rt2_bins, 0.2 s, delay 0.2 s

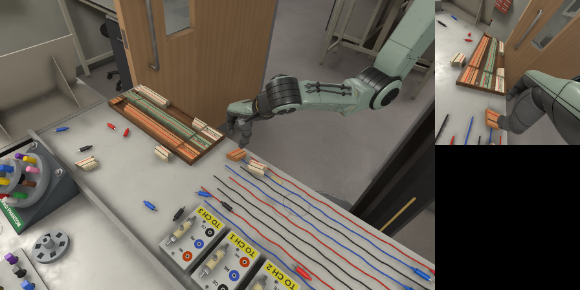R 447 307 74, 2 3 -100, 83 -56 0, 25, tips 19 26 148, 20 88 150, 8 52 89, -13 49 80. Base. Camera 235 853 637, 32 -62 -72, -87 -48 3

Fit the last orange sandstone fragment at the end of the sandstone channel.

0 126 129 126 127 128 132 199 128 128 128 128 128 128 128 128 128 128 128 128 128 128 128
